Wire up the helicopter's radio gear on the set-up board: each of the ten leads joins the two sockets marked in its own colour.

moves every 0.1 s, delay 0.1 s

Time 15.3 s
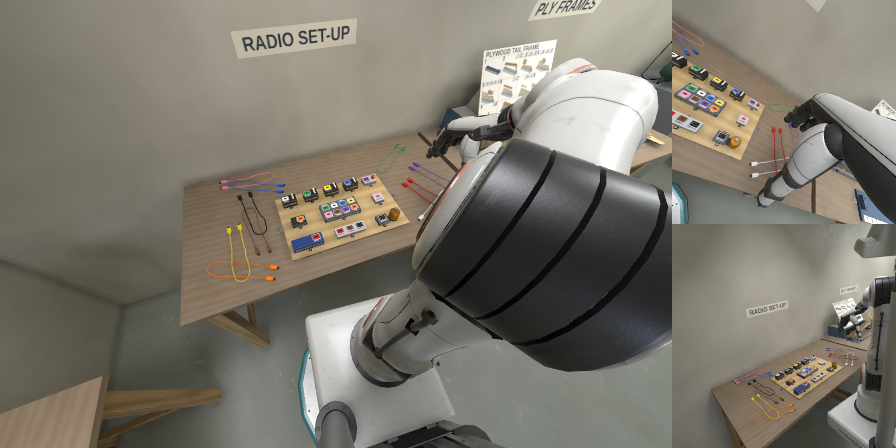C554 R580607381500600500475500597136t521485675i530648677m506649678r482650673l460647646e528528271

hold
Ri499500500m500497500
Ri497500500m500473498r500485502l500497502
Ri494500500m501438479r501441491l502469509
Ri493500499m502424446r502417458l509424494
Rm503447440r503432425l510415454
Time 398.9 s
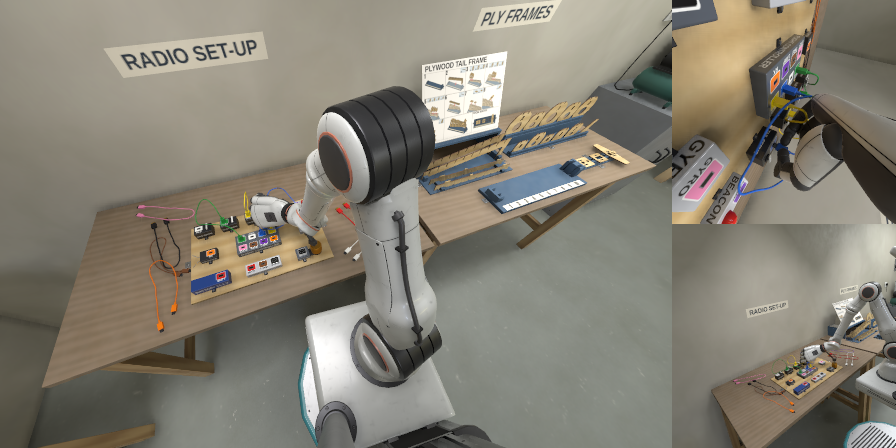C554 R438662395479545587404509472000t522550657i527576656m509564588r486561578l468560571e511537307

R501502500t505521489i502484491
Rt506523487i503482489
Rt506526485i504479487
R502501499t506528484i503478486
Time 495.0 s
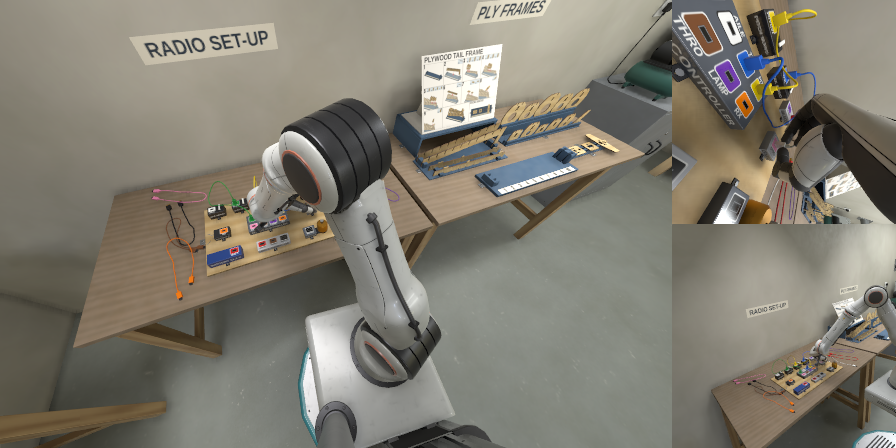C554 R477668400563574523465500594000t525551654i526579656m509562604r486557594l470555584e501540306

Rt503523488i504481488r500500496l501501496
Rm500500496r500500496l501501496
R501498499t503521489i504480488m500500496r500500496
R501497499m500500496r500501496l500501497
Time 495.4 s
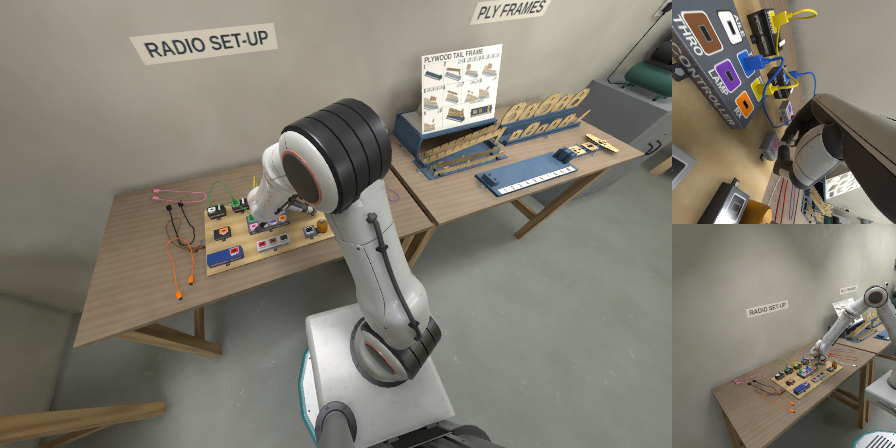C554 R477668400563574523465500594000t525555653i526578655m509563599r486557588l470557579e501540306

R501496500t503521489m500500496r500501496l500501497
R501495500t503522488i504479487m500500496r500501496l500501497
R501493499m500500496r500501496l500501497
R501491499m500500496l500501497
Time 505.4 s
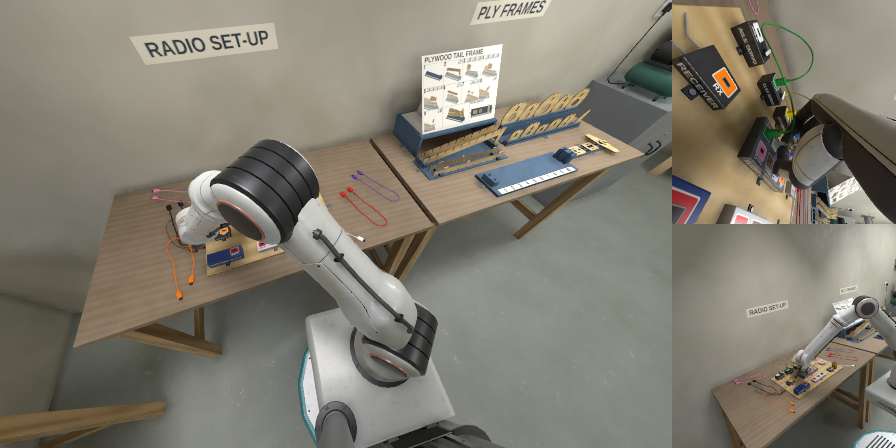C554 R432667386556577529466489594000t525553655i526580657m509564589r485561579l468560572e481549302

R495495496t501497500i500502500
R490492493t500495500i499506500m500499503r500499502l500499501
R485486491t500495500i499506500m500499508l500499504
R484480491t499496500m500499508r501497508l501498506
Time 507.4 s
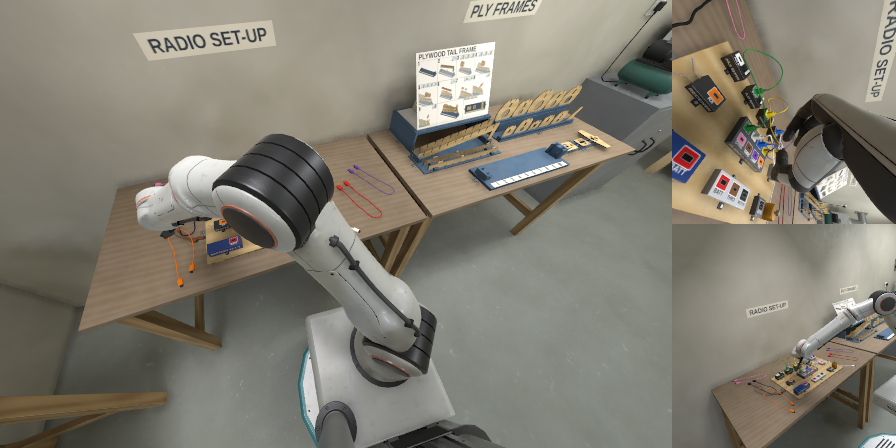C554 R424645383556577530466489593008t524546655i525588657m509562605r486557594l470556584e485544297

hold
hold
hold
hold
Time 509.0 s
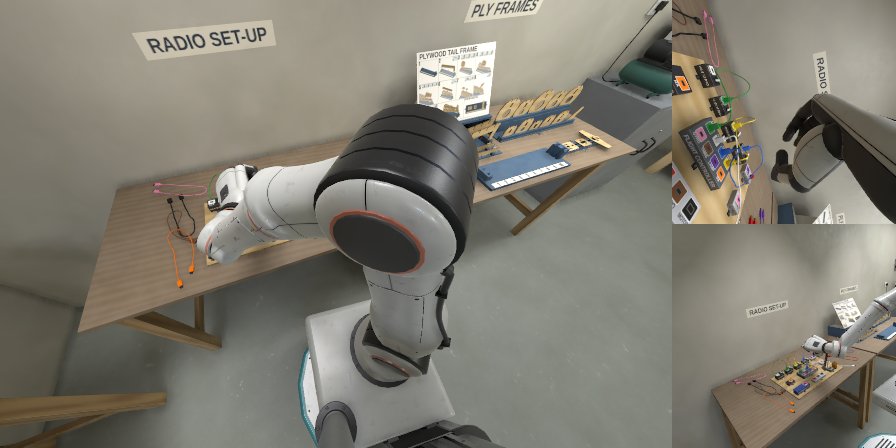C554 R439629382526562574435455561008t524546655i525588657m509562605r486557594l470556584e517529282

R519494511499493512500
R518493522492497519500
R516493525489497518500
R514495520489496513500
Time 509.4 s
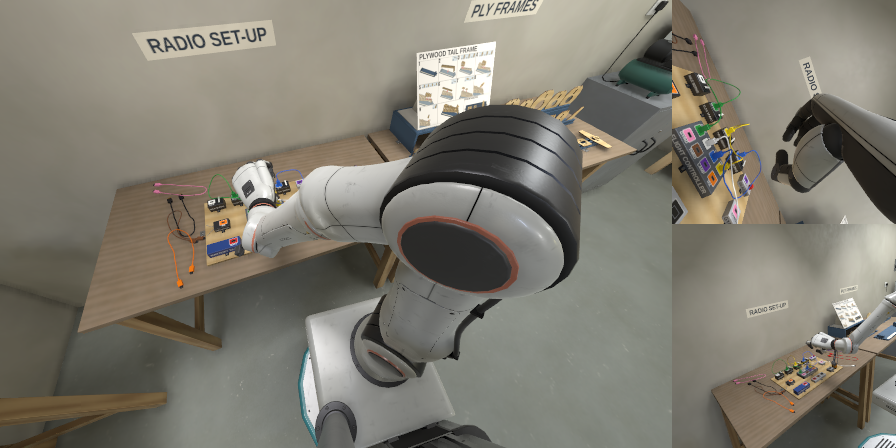C554 R446627388505569572440444557008t524546655i525588657m509562605r486557594l470556584e527528278

R512496513491495507500
R511496508494494503500
R512497505495494501500
R513498504496494499500
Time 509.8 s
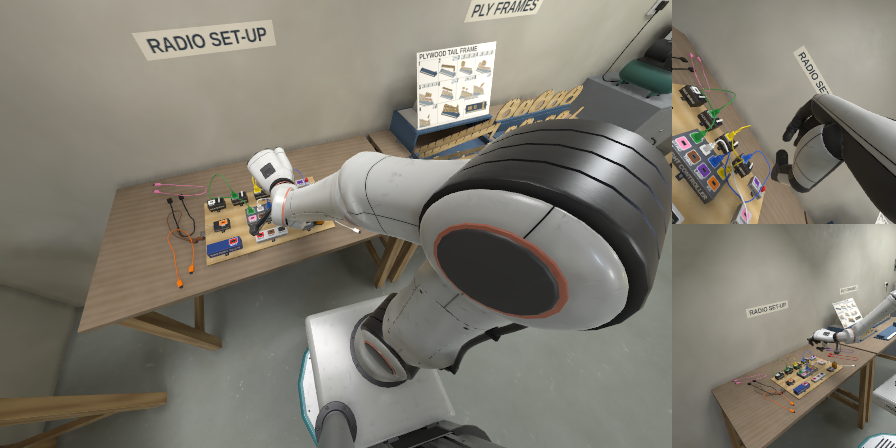C554 R450626393493577563440446559008t524546655i525588657m509562605r486557594l470556584e532528274

R514498503498494498500
R515498502499494496500
R515499502499495495500
R514498503501494494500
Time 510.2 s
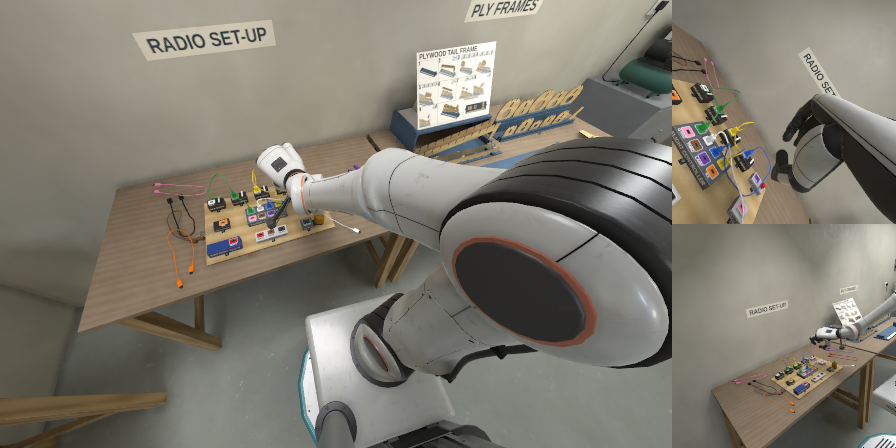C554 R455626393491580560434450556008t524546655i525588657m509562605r486557594l470556584e534528271

R513499502506491494500
R511501500510488495500
R508502498513484496500
R507503497514482496500
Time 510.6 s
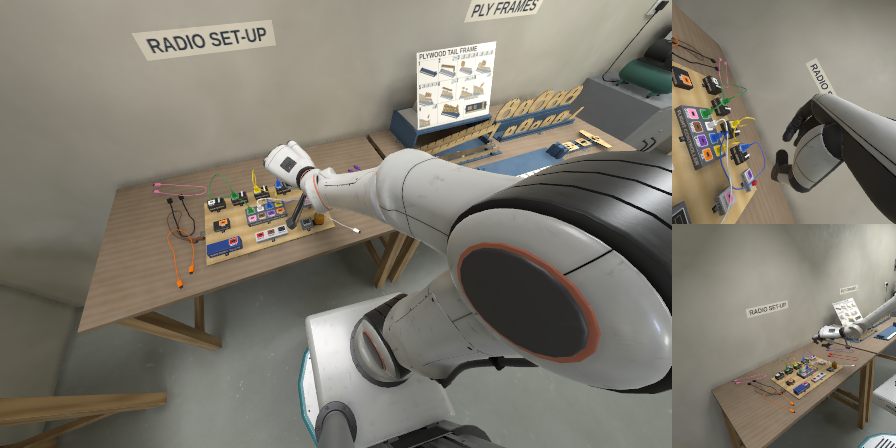C554 R461625395488574567421452538008t524546655i525588657m509562605r486557594l470556584e533528270

R507503496515481495500
R506503497515481496500
R506503497516481496500
R507503498516481496500
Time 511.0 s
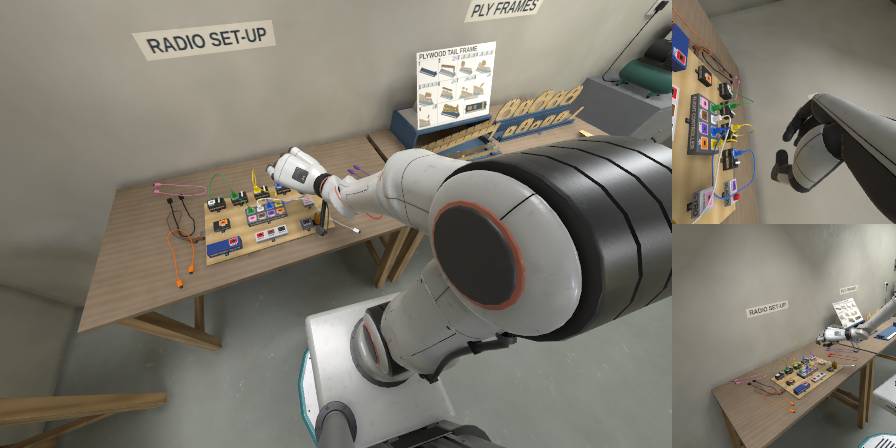C554 R462626394474560576412452507008t524546655i525588657m509562605r486557594l470556584e531528275

R507502499516481496500
R510502499514481496500
R523501492506485495500
R537499485497491494500
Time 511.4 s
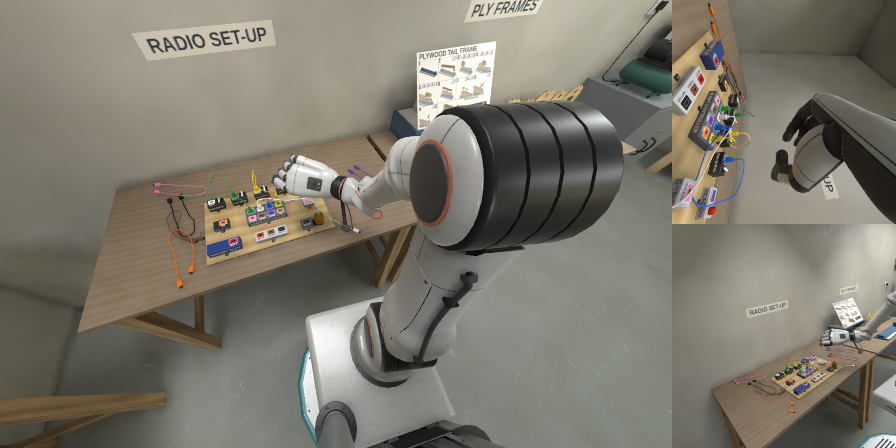C554 R465626392455544578413461471008t524546655i525588657m509562605r486557594l470556584e530529288

R546498481490497492500
R549501481486500489500
R547504482484500486500
R541507487485498485500
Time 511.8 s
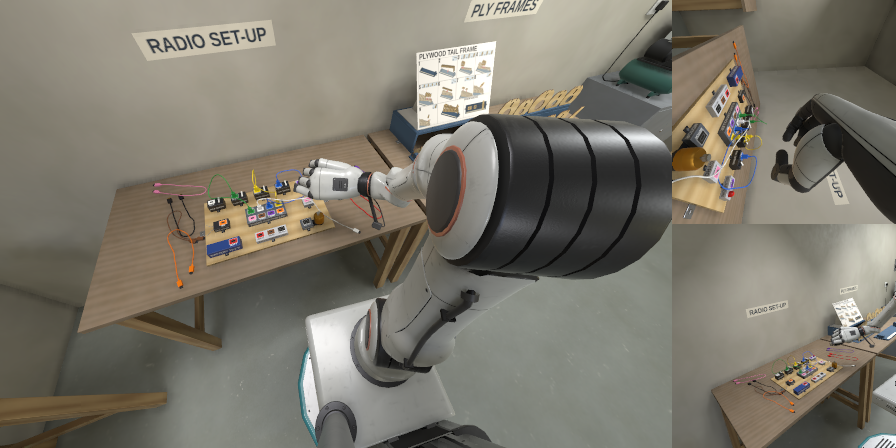C554 R483627384454557568411467468008t524546655i525588657m509562605r486557594l470556584e532528279

R530508494489490483500
R522507500491482481500
R518508503491479480500
R516511503491478479500
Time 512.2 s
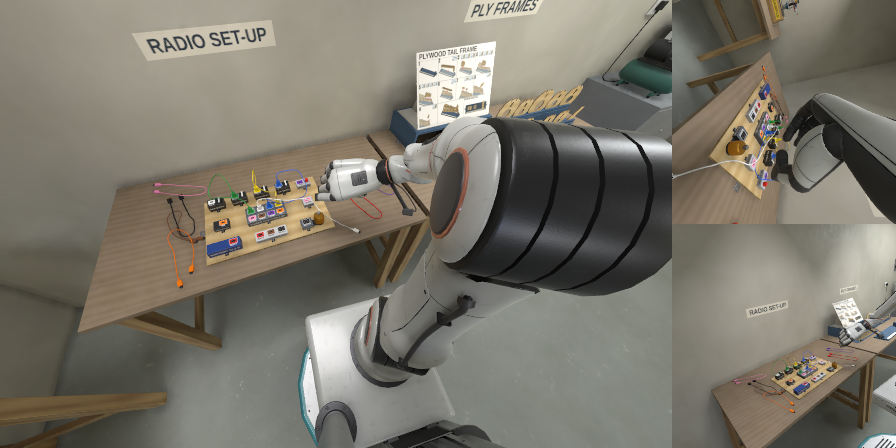C554 R499633379463580547412486455008t524546655i525588657m509562605r486557594l470556584e533529284

R514514503491477478500
R512516503491477477500
R510520503491478477500
R508521503491481479500
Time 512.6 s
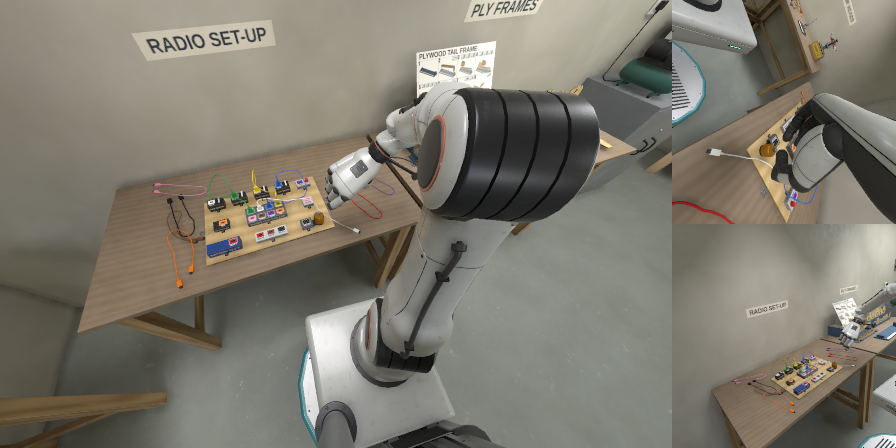C554 R506641378480595525430504428008t524546655i525588657m509562605r486557594l470556584e532532299

R504514502494488486500
R500504501
hold
hold
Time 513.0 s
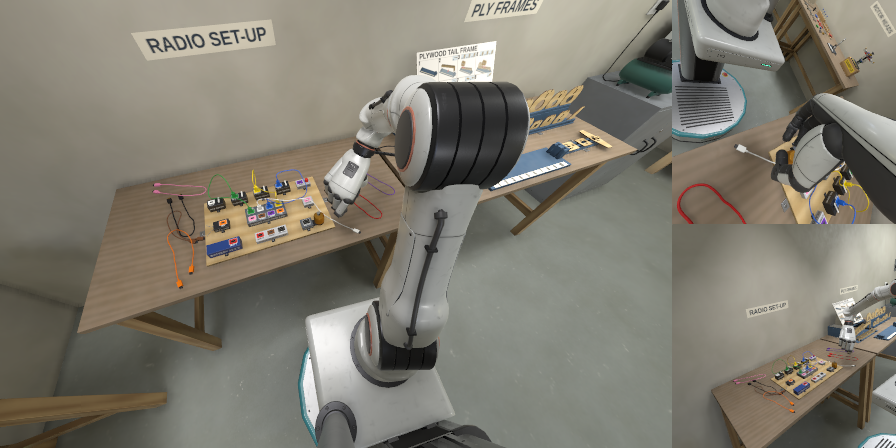C554 R509646378493599515443509418008t524546655i525588657m509562605r486557594l470556584e531534306

hold
hold
R498500499
hold
hold
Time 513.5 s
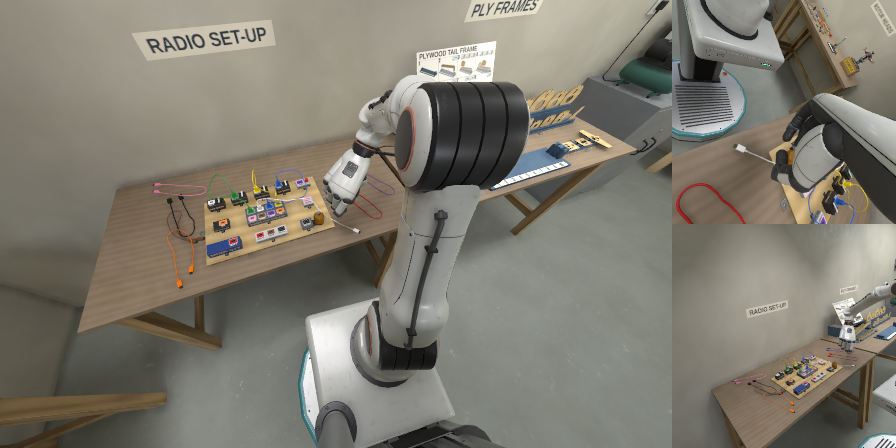C554 R508646378493598516443509419008t524546655i525588657m509562605r486557594l470556584e530534306

hold
R503515500496494494500
R506532501491490489500
R505540502490494492500
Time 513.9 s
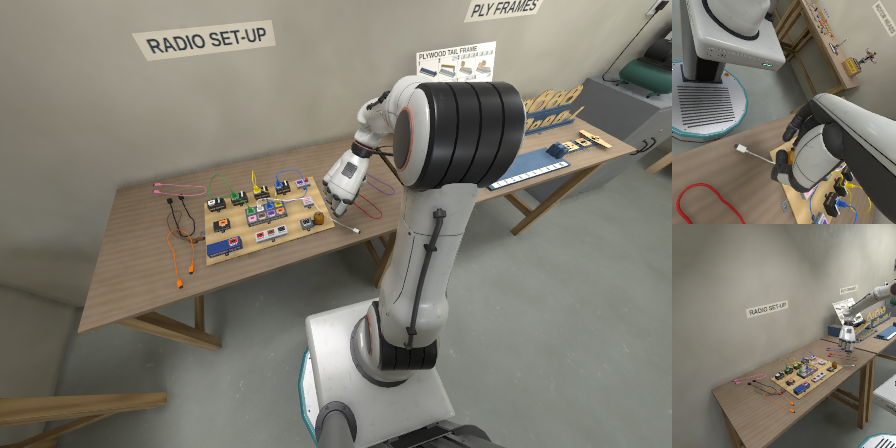C554 R509648379496599514446509416008t524546655i525588657m509562605r486557594l470556584e529535309

R505537501491499497500
R504529500494501499500
R502520500497501499500
R500510499499500500500
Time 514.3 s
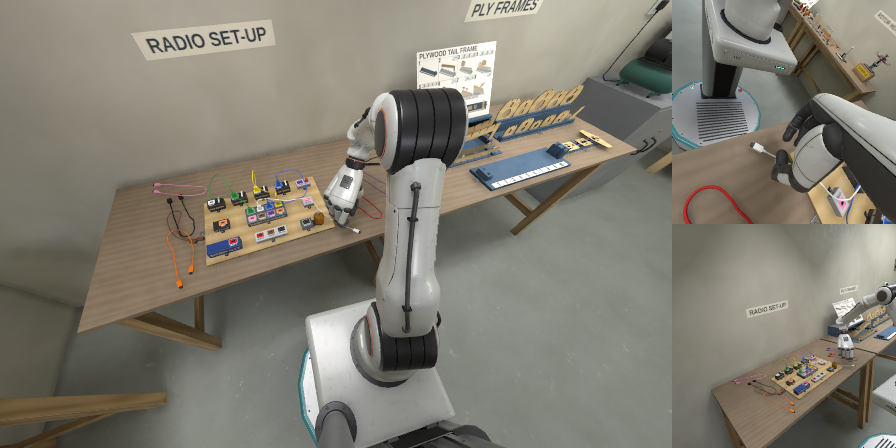C554 R511665378503600499450501413008t524546655i525588657m509562605r486557594l470556584e528544325

hold
hold
R501499499500500500500
R501499499
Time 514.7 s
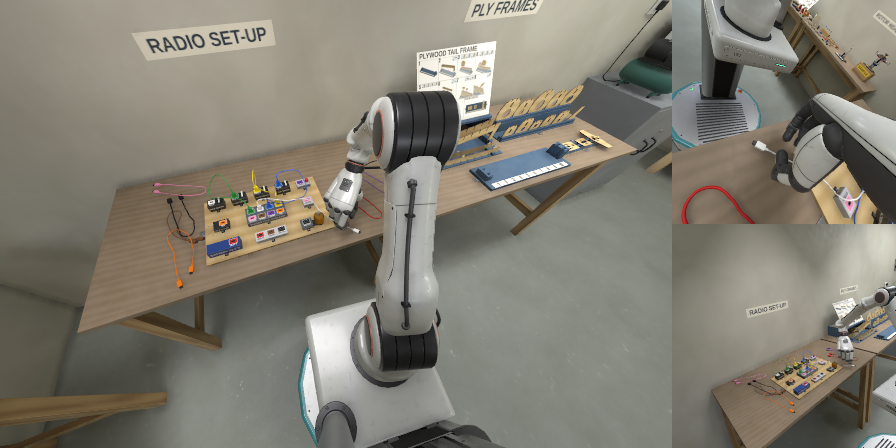C554 R511667378503600498450500413008t524546655i525588657m509562605r486557594l470556584e528545326

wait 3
R501499499
hold
hold
R501499499
hold
hold
R508505495
R515510491500501500500
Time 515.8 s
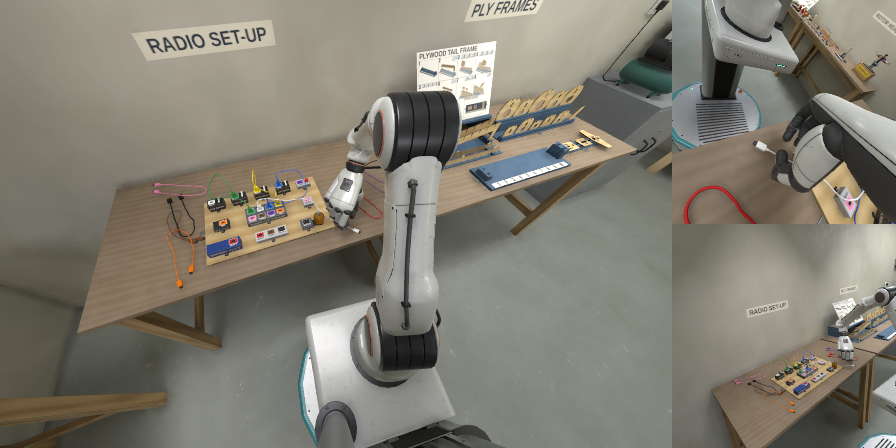C554 R512667378503600498450500413008t524546655i525588657m509562605r486557594l470556584e528545326

R515514491
R511515494
R506517496
R503516497
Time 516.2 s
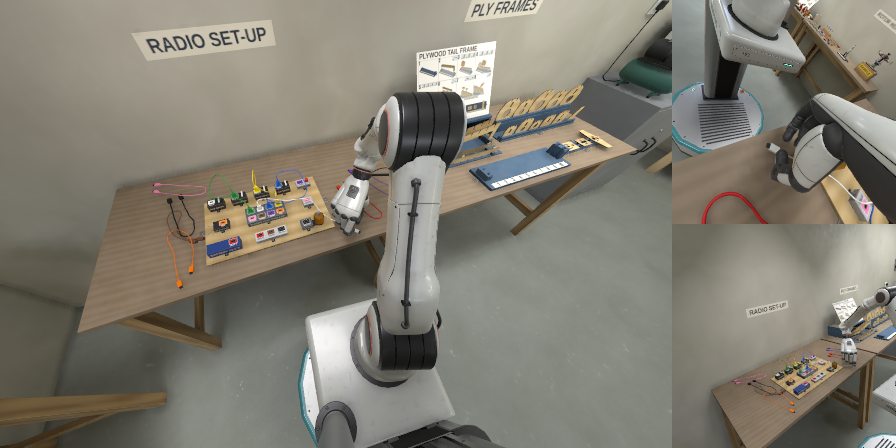C554 R517674375503600498450499414008t524546655i525588657m509562605r486557594l470556584e530546328

R502513498
R501509499
R501505499
hold
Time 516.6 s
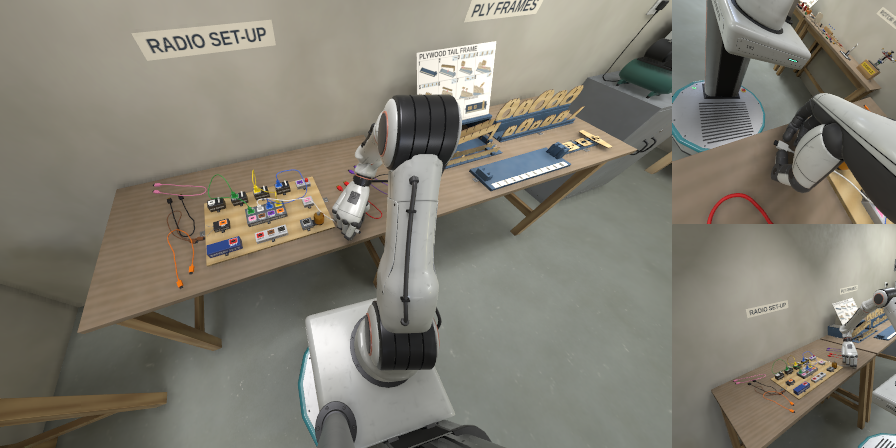C554 R518679375503600498450500414008t524546654i525588656m509562605r486557594l470556584e530547330

hold
Rt500504500i500496501
hold
Ri500496501
Rt500502501i500497502
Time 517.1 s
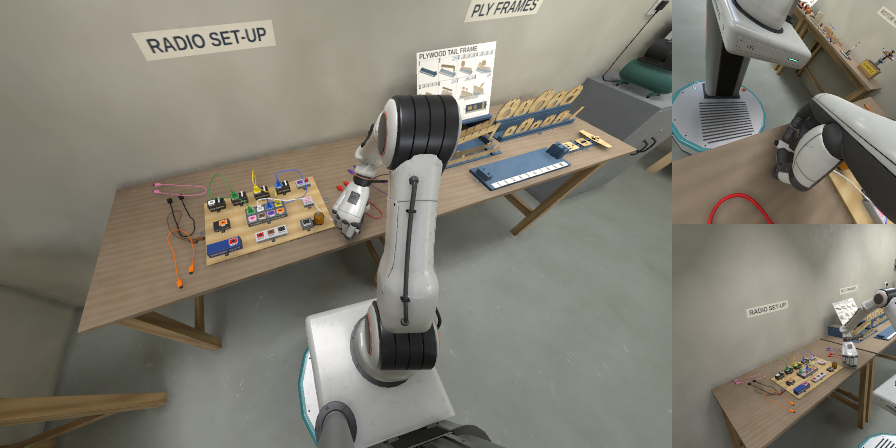C554 R518679375503600498450500414002t524549654i526584655m509562605r486557594l470556584e530547330

Rt500502501i500497502
Rt500503500i500497501
Rt500500499i500499500r500500499
Rt501503498i501497499m500500497r500501497l500500498
Rt501505498i501495498m500499495r500500496l501500496
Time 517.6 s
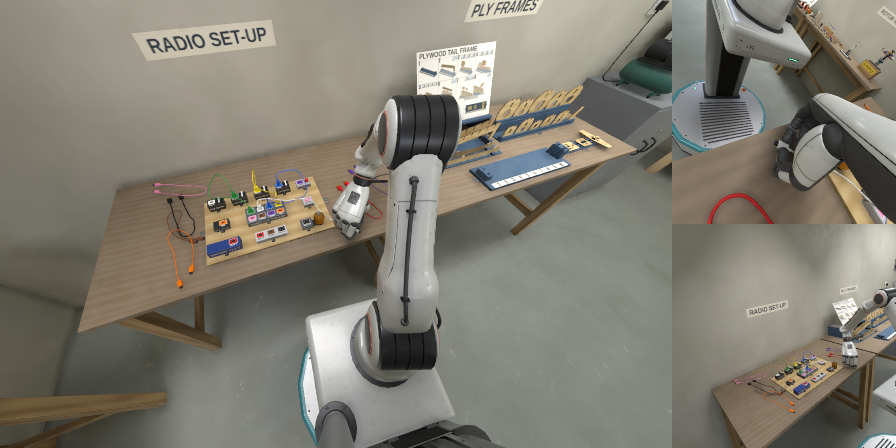C554 R518679375503600498449500414000t524550653i526582655m509562605r486557593l470556584e530547330

Rt501506498i501495498r500500496l501501496
R501501499t501506498i501494498m500500495r500500496l501501496
R500498499m500500495r500500496l501501497
R500493499m500500496r500501496l500501497
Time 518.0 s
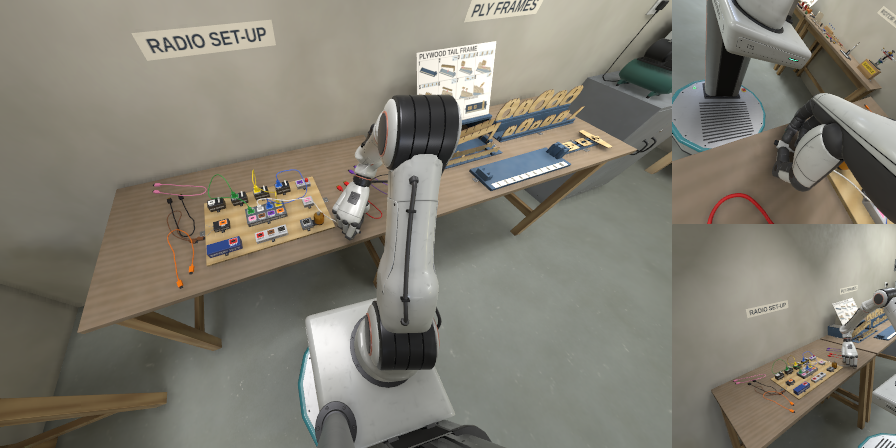C554 R518679375503600498450500414000t525551653i526581655m509561598r486557588l470557579e530547330

R501488499t501507498i501494498m500500496r500501496l500501497
R501484499i501493498m500500496r500501496l500501497
R500480499500501500500m500500496r500501496l500501497
R500478500t501508497i501492497m500501497r500501497l500501497
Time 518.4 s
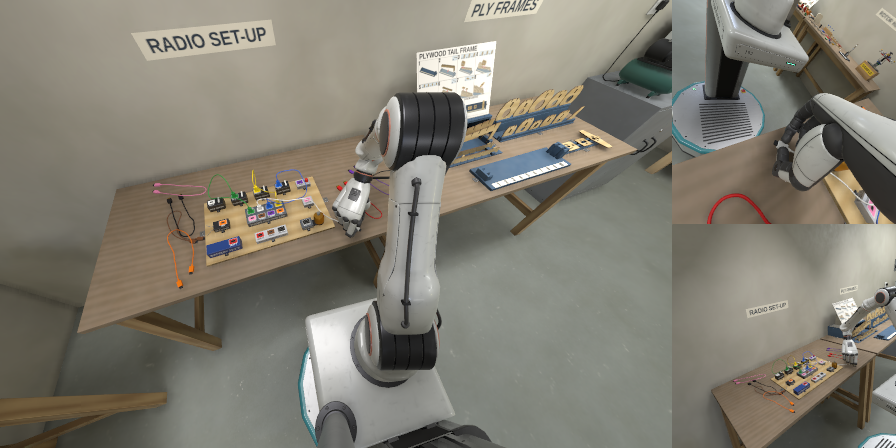C554 R518672375503600498449500414000t525551654i526581656m509561592r486558583l470558575e530544326

R501480500i501492496m500501497r499501497
R500486499
R500493499m500502498r499502499
hold
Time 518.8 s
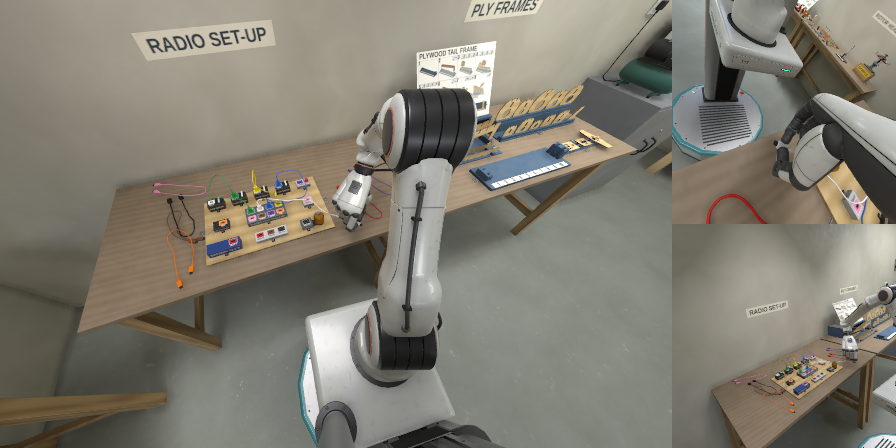C554 R518666375503600498449500414000t525551654i526581656m509562590r486559580l469559573e530542323

hold
hold
hold
R500487499
R498472501500501500500
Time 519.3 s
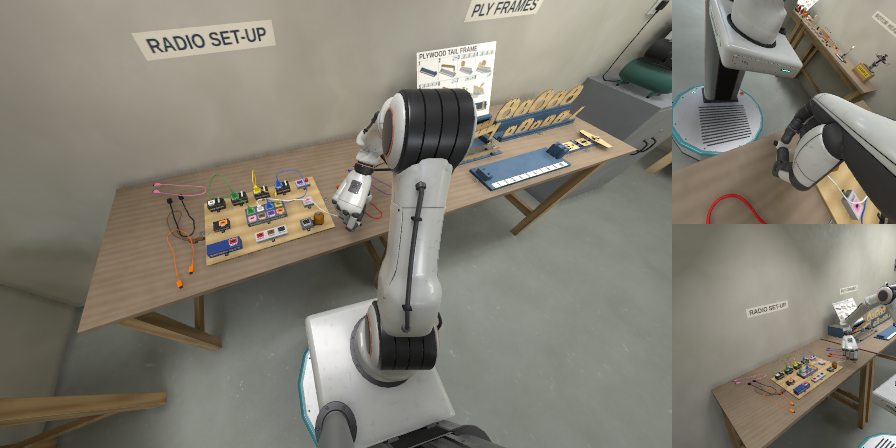C554 R518666375503600498449500414000t525551654i526581656m509564589r485560580l469559573e530543323

R491460505500504499500
R483456509498509498500
R471460516496514498500
R462471522496518497500
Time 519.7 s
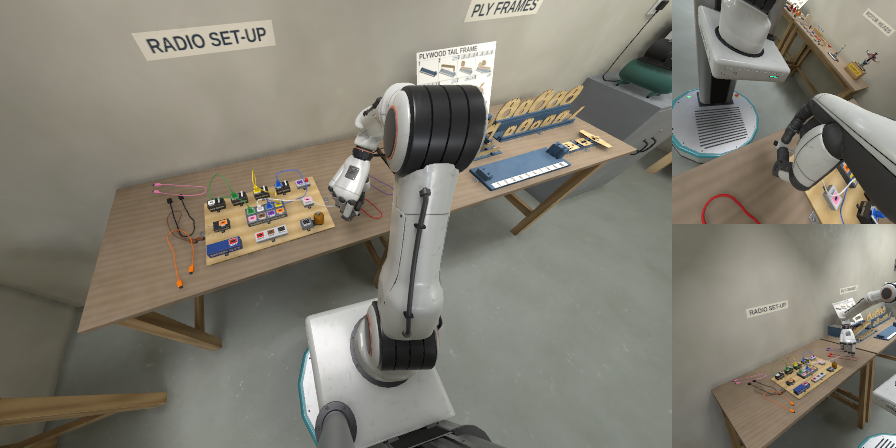C554 R514650377504600497443500418000t525551654i526581656m509564589r485560580l469559573e530539318

R456484525495520497500
R453493527495521497500
R453503527496520497500
R453512526496520497500
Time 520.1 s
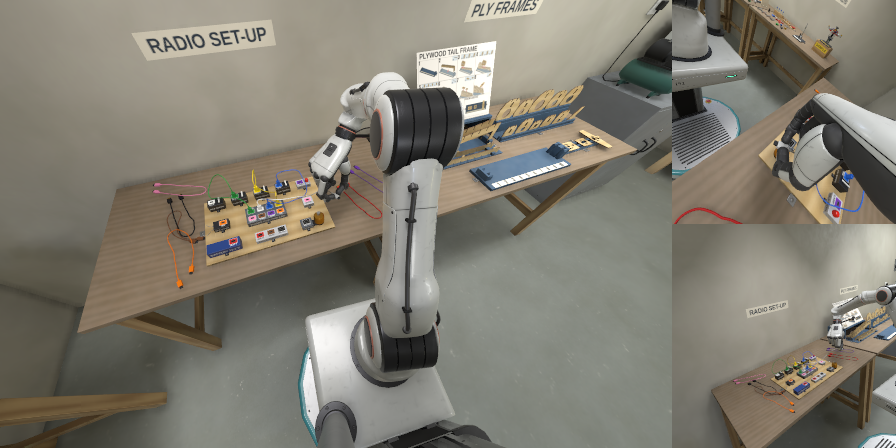C554 R494642389508599487420499440000t525551654i526581656m509564589r485560580l469559573e524545326

R458524523497519498500
R466535519498516499500
R478541513500511500500
R487543507501506500500
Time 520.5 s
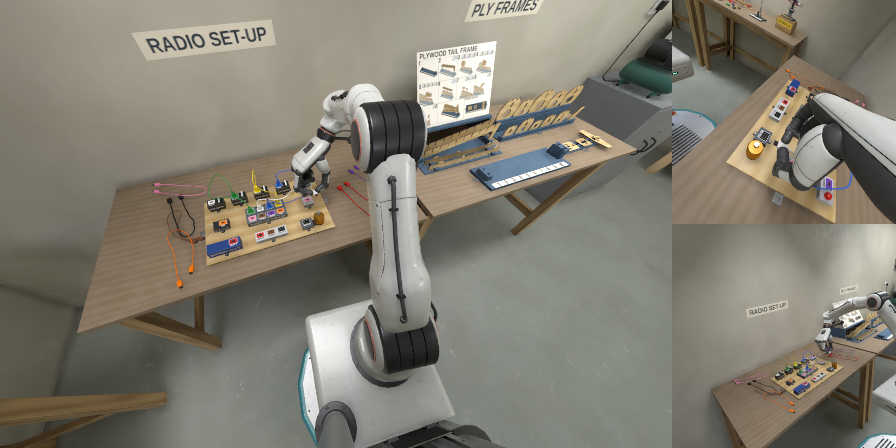C554 R478651397509597479408500460000t525551654i526581656m509564589r485560580l469559573e520552334

R494535503
R498525501
R500513499
hold
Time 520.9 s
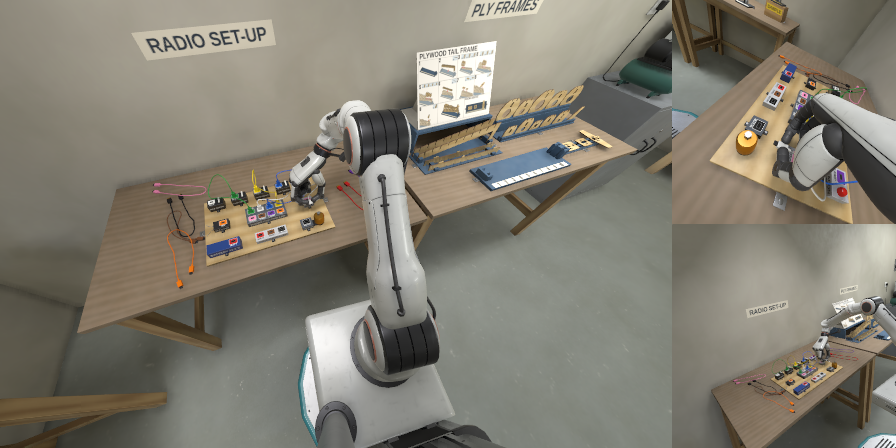C554 R474667399508597479406500465000t525551654i526581656m509564589r485560580l469559573e518558340

hold
hold
R499505500
R498510501t500507497r500501499
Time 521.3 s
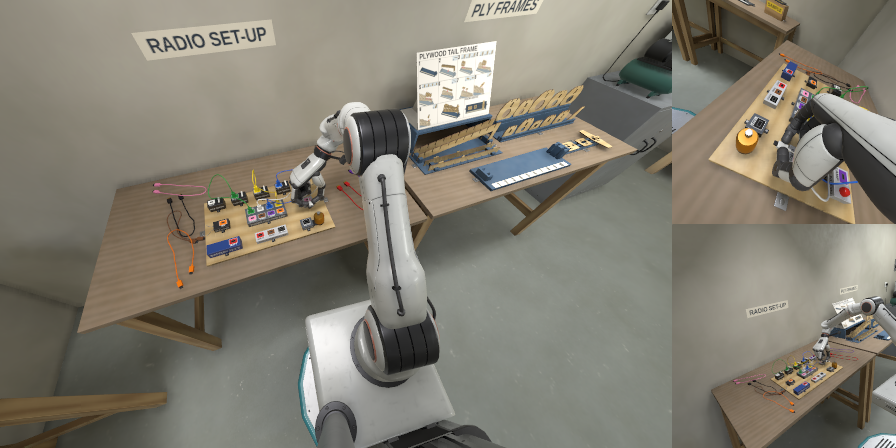C554 R474668399508598479406500465000t525551654i526581656m509564589r485560580l469559573e518558339

R498511501i501493496
R499508500t500506498
R500505500
R500505501i501494497
